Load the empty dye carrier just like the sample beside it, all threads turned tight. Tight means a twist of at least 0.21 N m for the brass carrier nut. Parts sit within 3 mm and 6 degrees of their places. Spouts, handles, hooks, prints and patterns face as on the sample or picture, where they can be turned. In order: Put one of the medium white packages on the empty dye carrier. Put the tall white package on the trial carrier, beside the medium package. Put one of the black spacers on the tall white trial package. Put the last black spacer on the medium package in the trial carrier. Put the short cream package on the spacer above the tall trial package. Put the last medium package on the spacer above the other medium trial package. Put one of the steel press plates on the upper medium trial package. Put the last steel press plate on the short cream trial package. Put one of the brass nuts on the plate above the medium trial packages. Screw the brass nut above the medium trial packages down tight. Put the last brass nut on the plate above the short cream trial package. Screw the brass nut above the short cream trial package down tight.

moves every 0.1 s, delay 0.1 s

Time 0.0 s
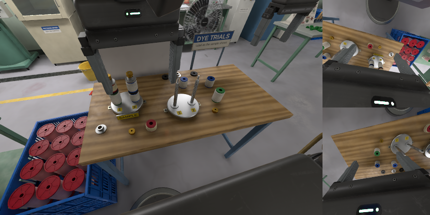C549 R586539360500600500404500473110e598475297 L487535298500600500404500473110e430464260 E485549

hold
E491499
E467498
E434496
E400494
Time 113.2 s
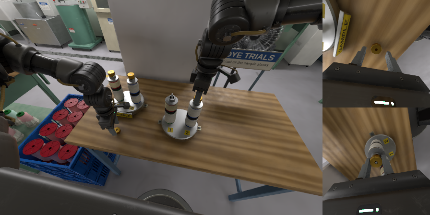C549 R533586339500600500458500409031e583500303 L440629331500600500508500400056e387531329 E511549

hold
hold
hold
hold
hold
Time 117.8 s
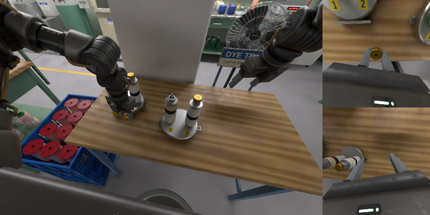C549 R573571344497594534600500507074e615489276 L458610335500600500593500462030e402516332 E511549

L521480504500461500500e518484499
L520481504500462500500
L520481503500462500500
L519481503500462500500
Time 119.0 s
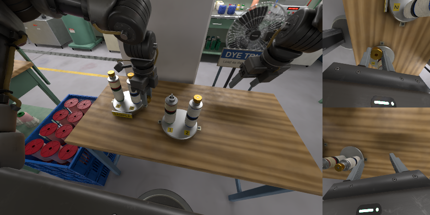C549 R573572345497594534600500507074e615490276 L483586340500600500531500595030e424500329 E511549

L523479504501461500500e522487492
L525479503501461500500e523488492
L525478505500462500500e525486489
L526478505500463500500e527488490
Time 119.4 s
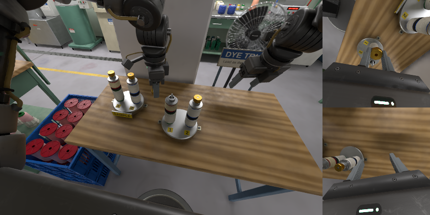C549 R573572345497594534600500507074e615490276 L492578341500600500478500597030e433494326 E511549

L527480505500465500500e528490489
L526485504500471500500e527490489
L523490504500477500500e524495491
L515498503501486500500
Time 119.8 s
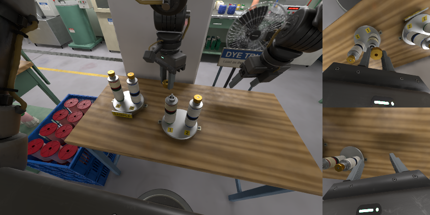C549 R573571344497594534600500507074e615489276 L503570343499600499435500576030e445489321 E511549

L509504502
L504505501500498499500
hold
hold
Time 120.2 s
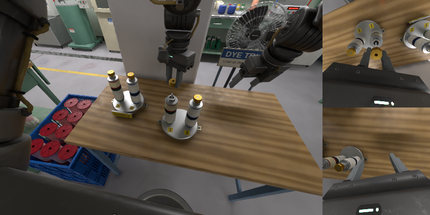C549 R573571344497594534600500507074e615489276 L508570344500600500426500567030e450490320 E511549

hold
hold
hold
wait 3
L499503500
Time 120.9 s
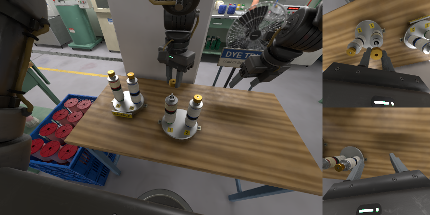C549 R573571344497594534600500507074e615489276 L508570344500600500425500567030e450490321 E511549

L499507499
L499514499
L499519499
L499519499
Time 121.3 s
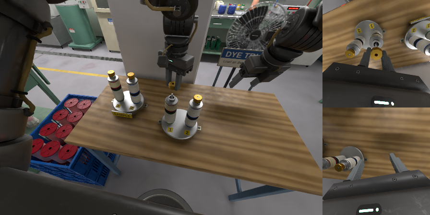C549 R573571344497594534600500507074e615489276 L508574344500600500425500567030e449491322 E511549

L499516499
L500511499
L500508500
L500506500
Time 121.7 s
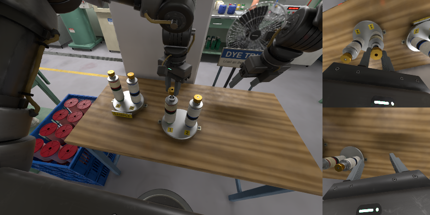C549 R573571344497594534600500507074e615489276 L507580344500600500425500567030e449495325 E511549

L500505500500500501500
L499503500
L499501500
hold
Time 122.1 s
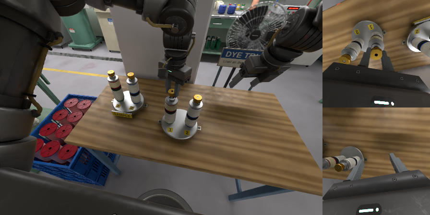C549 R573571344497594534600500507074e614489276 L507582344499600500425500567030e449497326 E511549

hold
L499502500
L499504500
L499505500
L499505500500504500500
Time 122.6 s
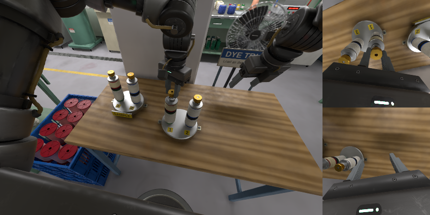C549 R573571344497594534600500507074e614489276 L507583344499600500425500567030e449497326 E511549

L499504500500522500500e501495497
L499502500500542500500e503490493
L498500500500553500500
L498500500500556500500
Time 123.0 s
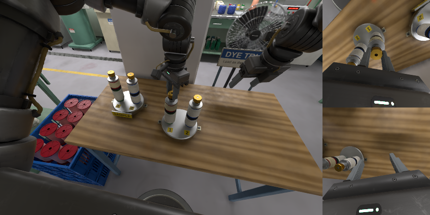C549 R573571345497594534600500507074e614489276 L507585344500600500455500589030e450496326 E511549

L498500500500557500500e503489491
L498500500500557500500
L498500500500557500500
L498500500500557500500e505489490
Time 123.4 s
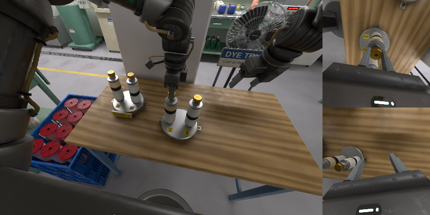C549 R573571345497594534600500507074e614489276 L507585344500600500532500595030e451492322 E511549

L498500500500557500500
R499500500 L498500500500557500500
L498500500500556500500
L498500500500557501500e504496495
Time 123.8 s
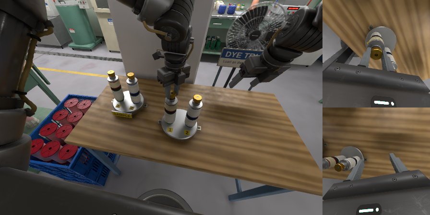C549 R573571345497594534600500507074e614490276 L507585344500600500589500545030e453488319 E511549

L498500500500557501500
L498500500499557500500e501500500
L498500500500557501500
L498500500500557501500e501500500
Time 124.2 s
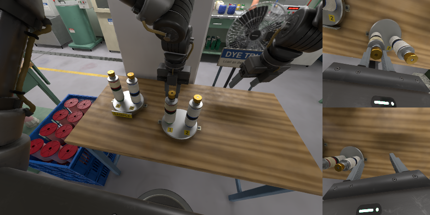C549 R573571345497594534600500507074e614489276 L507585344500600500591500459030e454487317 E511549

L498500500500557501500e500502502
L498500500500557501500
L498500500500556501500e501500500
L498500500500556501500
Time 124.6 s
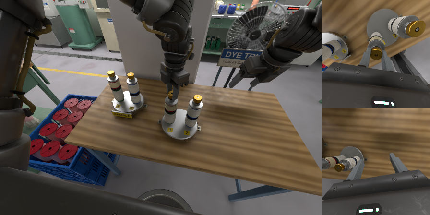C549 R573572344497594534600500507074e614490276 L508585344500600500543500410030e454487317 E511549

L498500500500556501500e501501500
L498500500500556501500
L498500500500557501500e501500500
L498500500500557501500
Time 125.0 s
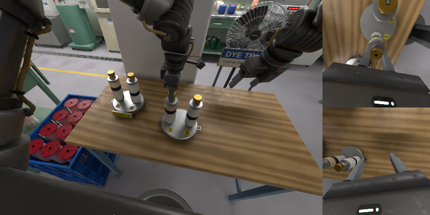C549 R573572344497594534600500507074e614490276 L507585344500600500467500405030e454487317 E511549

L498500500500557501500e500502502
L498500500500557500500
L498500500500557500500
L498500500500553501500
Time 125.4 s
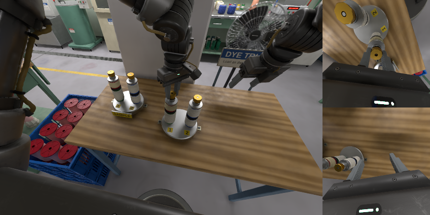C549 R573572344497594534600500507074e614490276 L507585344500600500410500457030e454487317 E511549

L498500500500535501500
hold
hold
hold
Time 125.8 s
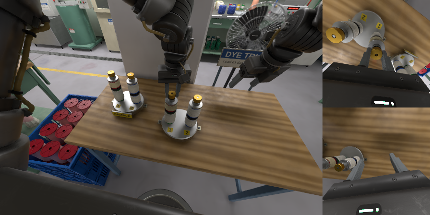C549 R573572344497594534600500507074e614490276 L507585344500600500400500496030e456485315 E511549

L498500500500500500517
hold
hold
hold
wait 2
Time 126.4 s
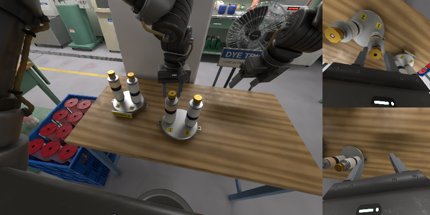C549 R573571344497594534600500507074e615490276 L507585344500600500400500496047e456485315 E511549

L501500499500488500500
L501500500500467500500
L500500500500451500500
L499500500500445500500
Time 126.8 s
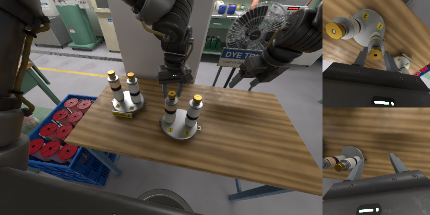C549 R573572345497594534600500507074e614490276 L507585344500600500403500477047e455486316 E511549

L499500500501445500500
L500500500500443501500
L501500500500444500500
L500500500500445500500
